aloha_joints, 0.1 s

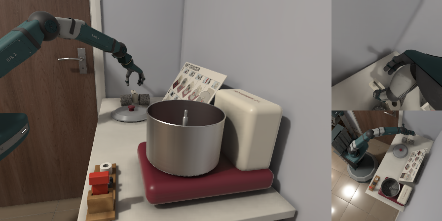R joints -47 45 65 30 27, 548 564 897, -13 27 -96, 90 43 0, 54, tips 15 12 124, 21 81 126, 4 81 125. Torso joints 477. Base. Camera 556 -629 1149, 15 93 -33, 99 -14 4
[-0.819, 0.780, 1.133, 0.526, 0.477, 0.56, 0.015, 0.012, 0.124, 0.021, 0.081, 0.126, 0.004, 0.081, 0.125, 0.477, 0.000, 0.000, 0.000]

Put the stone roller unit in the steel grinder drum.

[-0.819, 0.790, 1.140, 0.510, 0.476, 0.56, 0.015, 0.012, 0.124, 0.021, 0.081, 0.126, 0.004, 0.080, 0.125, 0.477, 0.000, 0.000, 0.000]
